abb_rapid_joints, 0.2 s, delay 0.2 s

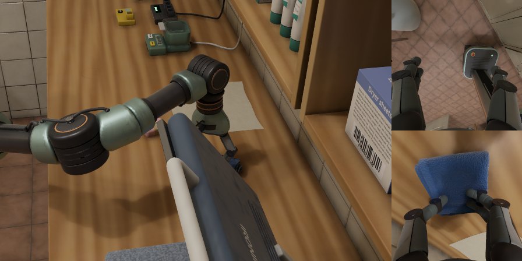R joints 3 107 75 -80 95 69, 396 -672 34, 1 -9 -100, -10 99 -10, 35, tips 0 -26 146, 12 26 147, -12 26 147. L joints 14 125 138 -55 76 -51, 314 325 19, 0 0 -100, 0 -100 0, 126, tips 0 75 145, 12 -74 147, -12 -74 147. Torso joints 480. Camera -523 -1192 917, 68 42 -60, 55 -84 3
T_ROB_R: MoveAbsJ [2.9,106.6,75.5,-79.7,94.8,69.5], vmax, fine, tool0;
T_ROB_R: g_MoveTo 34.7;
T_ROB_R: Set_thumb [0.0,-26.0,145.6];
T_ROB_R: Set_index [11.5,25.8,146.9];
T_ROB_R: Set_middle [-11.5,25.9,146.8];
T_ROB_L: MoveAbsJ [13.8,125.0,137.5,-55.2,75.6,-51.4], vmax, fine, tool0;
T_ROB_L: g_MoveTo 126.1;
T_ROB_L: Set_thumb [0.0,75.2,145.4];
T_ROB_L: Set_index [11.5,-74.1,146.5];
T_ROB_L: Set_middle [-11.5,-74.1,146.5];
Set_torso [480.3];

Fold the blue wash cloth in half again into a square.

T_ROB_R: MoveAbsJ [-10.4,117.0,64.9,-63.6,90.0,62.8], vmax, fine, tool0;
T_ROB_R: g_MoveTo 35.1;
T_ROB_R: Set_thumb [0.0,-26.3,145.7];
T_ROB_R: Set_index [11.5,25.6,147.2];
T_ROB_R: Set_middle [-11.5,25.6,147.1];
T_ROB_L: MoveAbsJ [13.7,125.3,137.5,-55.1,75.4,-51.5], vmax, fine, tool0;
